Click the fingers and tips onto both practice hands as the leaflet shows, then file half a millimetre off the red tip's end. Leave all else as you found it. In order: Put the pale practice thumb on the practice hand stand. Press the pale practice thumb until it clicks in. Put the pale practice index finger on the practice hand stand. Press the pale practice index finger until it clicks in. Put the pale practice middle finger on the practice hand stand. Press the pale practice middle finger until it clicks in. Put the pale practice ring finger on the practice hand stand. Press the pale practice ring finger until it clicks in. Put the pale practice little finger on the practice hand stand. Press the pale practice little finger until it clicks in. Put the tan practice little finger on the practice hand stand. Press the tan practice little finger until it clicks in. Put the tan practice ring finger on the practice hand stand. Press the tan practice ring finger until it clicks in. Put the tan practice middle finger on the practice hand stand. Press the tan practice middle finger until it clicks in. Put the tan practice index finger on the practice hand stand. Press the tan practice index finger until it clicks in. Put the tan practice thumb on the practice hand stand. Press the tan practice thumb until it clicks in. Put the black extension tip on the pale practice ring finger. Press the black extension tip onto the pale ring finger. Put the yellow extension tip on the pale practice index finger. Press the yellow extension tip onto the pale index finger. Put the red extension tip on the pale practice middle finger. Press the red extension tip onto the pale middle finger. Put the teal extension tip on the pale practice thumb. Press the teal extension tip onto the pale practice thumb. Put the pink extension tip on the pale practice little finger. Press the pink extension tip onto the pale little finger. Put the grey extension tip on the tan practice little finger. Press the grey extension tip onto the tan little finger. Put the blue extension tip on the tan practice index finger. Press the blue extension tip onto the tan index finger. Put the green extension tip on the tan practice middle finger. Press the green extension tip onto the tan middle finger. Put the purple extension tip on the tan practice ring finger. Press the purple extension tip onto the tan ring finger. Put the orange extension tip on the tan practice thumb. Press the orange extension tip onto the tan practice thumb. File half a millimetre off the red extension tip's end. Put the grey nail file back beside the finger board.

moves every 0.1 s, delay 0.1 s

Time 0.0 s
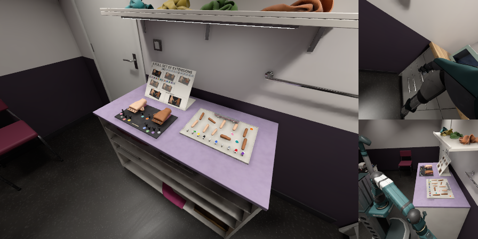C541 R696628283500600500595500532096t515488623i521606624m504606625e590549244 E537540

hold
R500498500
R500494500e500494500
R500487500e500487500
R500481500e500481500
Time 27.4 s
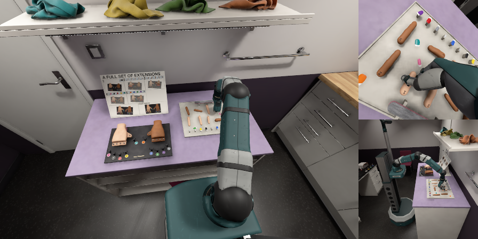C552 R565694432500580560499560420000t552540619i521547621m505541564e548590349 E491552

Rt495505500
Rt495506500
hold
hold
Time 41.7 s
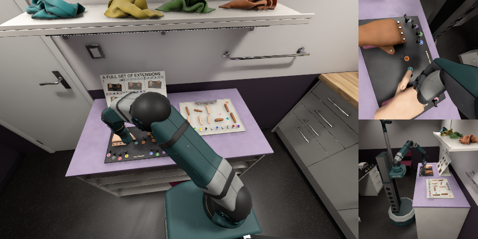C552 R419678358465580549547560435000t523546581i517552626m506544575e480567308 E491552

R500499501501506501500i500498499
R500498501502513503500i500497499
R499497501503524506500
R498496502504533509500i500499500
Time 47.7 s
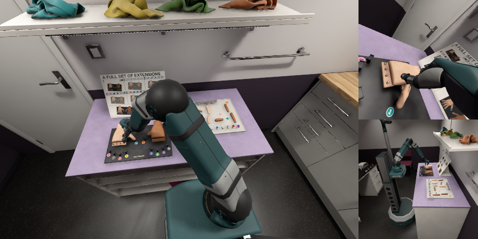C552 R420677367489599510426485566000t556542618i521547622m506540564e490559310 E491552

R511495504502497496500
R522493509505493490500
R532493513507487483500
R538495516509480477500
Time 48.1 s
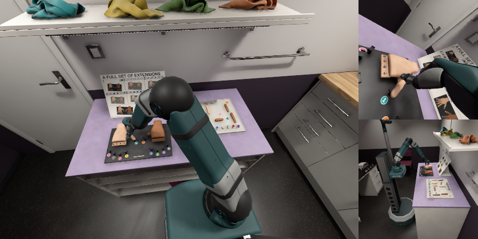C552 R427675370499599515420490559000t556541618i521547622m506540564e493557310 E491552

R540496517509474473500
R541498517508471472500t500501500
R541500516507469473500
R541501515505468474500
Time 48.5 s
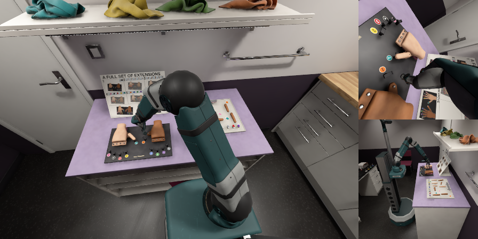C552 R445673377527591533405519524000t556541618i521547622m506540564e498554311 E491552

R542502515503468475500
R544502515501467477500
R545503514499467478500
R546504514498467480500
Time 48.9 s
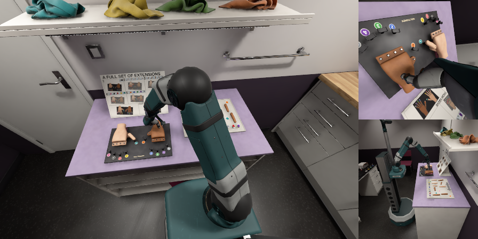C552 R465674384535576554420555475000t556542618i521547622m506540564e504554315 E491552

R548504513496467482500
R549503513494467484500
R550503513493467486500
R550503513492469488500
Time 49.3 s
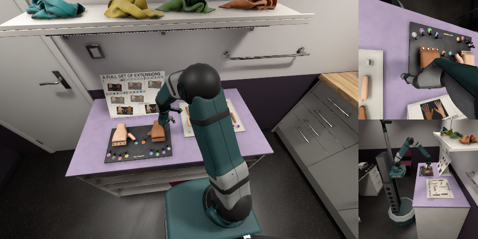C552 R482675389525573564452567443000t556542618i521547622m506540564e508554318 E491552

R548505512491472491500
R541509511492479494500
R534515510494487497500
R526519509496494498500
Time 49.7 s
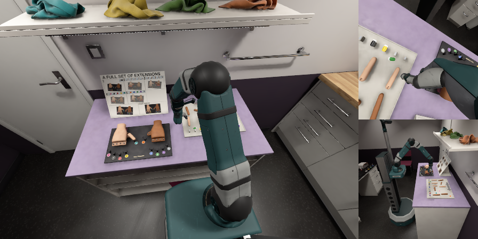C552 R502679394510579561486562423000t556542618i521547622m506540564e517558325 E491552

R519520506498498499500
R513516504
R508511503
R504505502500500500500
